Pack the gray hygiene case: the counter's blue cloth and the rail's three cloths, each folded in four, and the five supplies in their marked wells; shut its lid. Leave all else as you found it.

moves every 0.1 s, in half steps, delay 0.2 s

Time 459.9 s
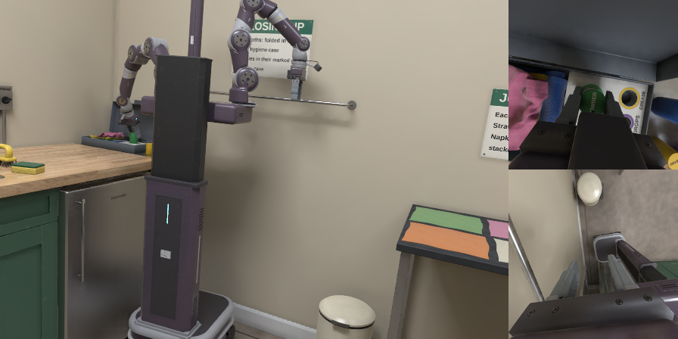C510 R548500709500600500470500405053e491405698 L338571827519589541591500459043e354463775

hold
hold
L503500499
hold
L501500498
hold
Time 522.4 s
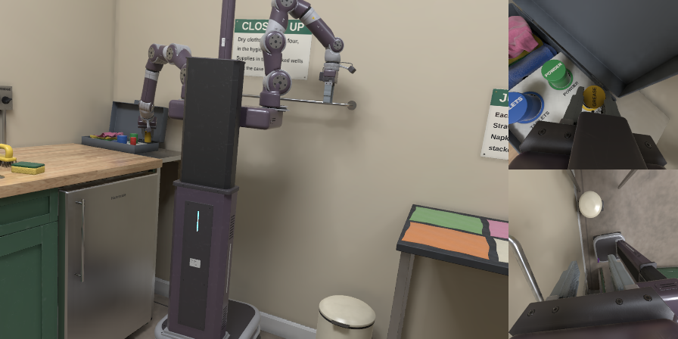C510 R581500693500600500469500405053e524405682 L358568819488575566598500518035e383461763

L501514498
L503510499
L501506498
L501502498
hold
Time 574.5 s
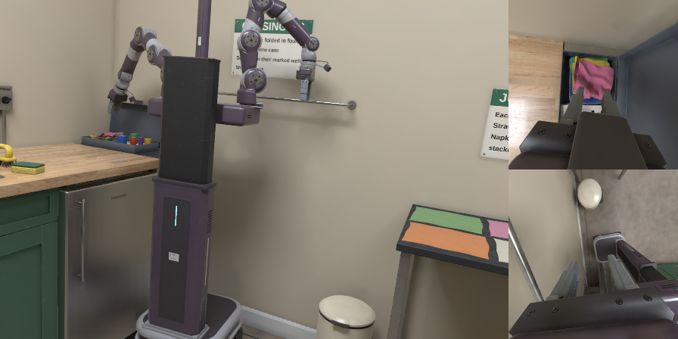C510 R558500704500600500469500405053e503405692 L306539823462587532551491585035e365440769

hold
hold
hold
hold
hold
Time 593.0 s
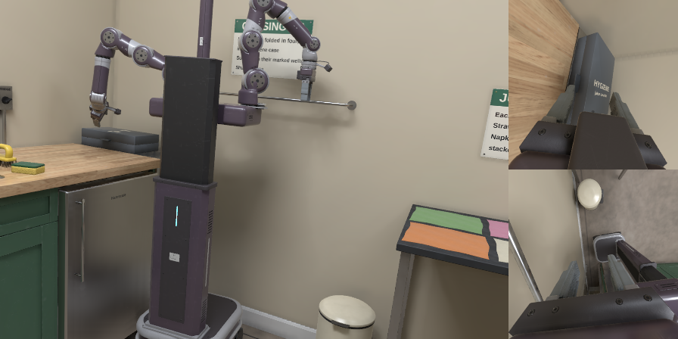C510 R558500703500600500469500405053e502405692 L309543774473552581526423558067e343444726

L517456493492502503500
L511474497495500502500
L504492500497500501503
hold
hold
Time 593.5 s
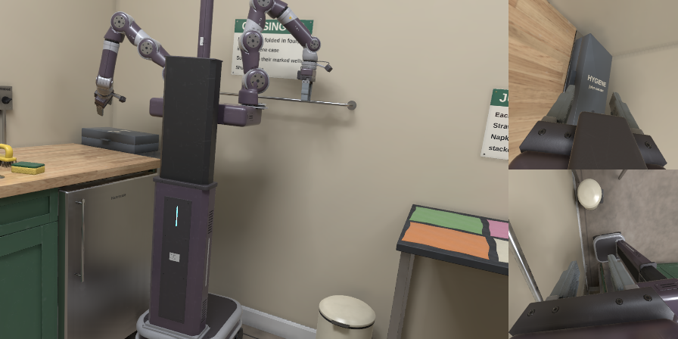C510 R559500703500600500469500405053e502405692 L313532772471558576529429565067e351433726

hold
hold
hold
hold
hold
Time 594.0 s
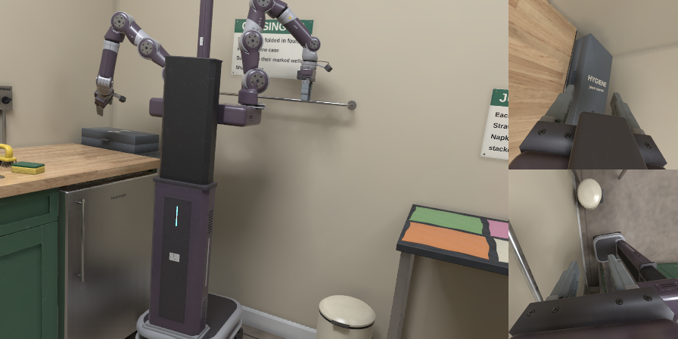C510 R559500703500600500469500405053e502405692 L313532773472558576529429564070e351433726

hold
hold
hold
hold
hold
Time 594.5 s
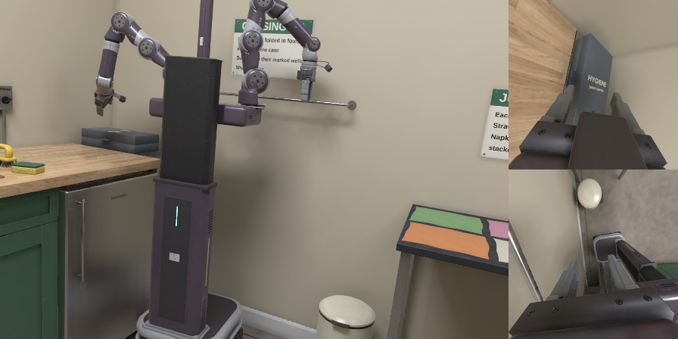C510 R559500703500600500469500405053e502405692 L313532773472558576529429564070e351433726

done
